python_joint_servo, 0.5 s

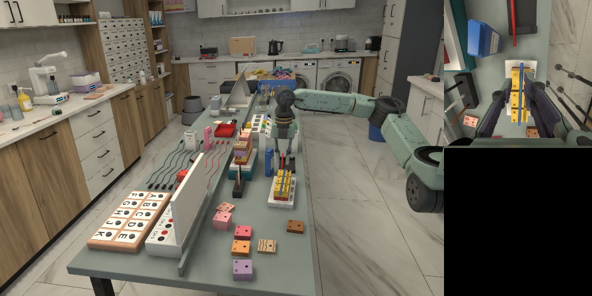R joints 58 108 -79 95 -71 99 103, 729 -67 117, 0 0 -100, -89 -45 0, 22. Torso joints 619. Base. Camera 171 870 631, 63 -67 -39, -74 -66 -6
arm.servo_j([1.009, 1.881, -1.374, 1.651, -1.239, 1.731, 1.802])
arm.gripper.move(0.022)
torso.move(0.619)
base.move(0.000, 0.000, 0.000)

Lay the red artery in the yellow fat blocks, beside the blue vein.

arm.servo_j([0.961, 1.811, -1.478, 1.258, -1.366, 1.729, 1.379])
